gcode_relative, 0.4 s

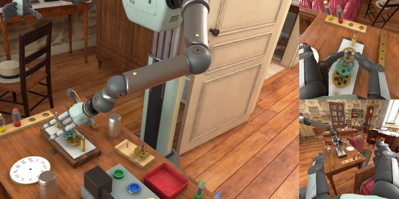R 536 -346 358, 41 91 -7, 91 -40 8, 126, tips 0 -75 145, 23 74 147, 0 74 147, -23 74 147. L 626 154 105, 20 -72 -67, -96 -26 -1, 25, tips 0 23 145, 23 -98 133, 0 -20 146, -23 -100 132. Base. Camera 1090 978 791, -64 -57 -52, -71 70 10

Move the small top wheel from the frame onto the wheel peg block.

T1 G91 G1 X0.2 Y-0.3 Z-0.2
T2 G91 G1 X2.0 Y-8.8 Z-12.6 A-0.1 B0.2 C-0.1 S21.4
T2 M100 (thumb) 0.0 -1.8 -0.2
T2 M100 (middle) 0.0 2.9 -0.3
